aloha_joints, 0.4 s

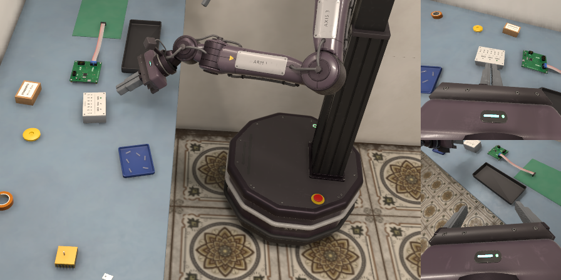R joints -4 11 -11 123 -68 -50 -137, 429 -4 132, 45 60 -66, 77 -63 -4, 110. L joints -6 50 -18 105 8 -43 -123, 570 386 74, 80 26 -54, 30 -95 0, 3. Torso joints 752. Camera 297 1601 1187, 1 -69 -72, -99 -9 7
[-0.110, 0.875, -0.317, 1.828, 0.139, -0.756, -2.149, 0.02, -0.065, 0.188, -0.191, 2.155, -1.187, -0.865, -2.383, 1.00, 0.752]

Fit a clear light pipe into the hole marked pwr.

[0.001, 0.795, -0.486, 1.622, 0.459, -0.499, -2.314, 0.00, -0.065, 0.188, -0.191, 2.155, -1.187, -0.865, -2.383, 1.00, 0.752]
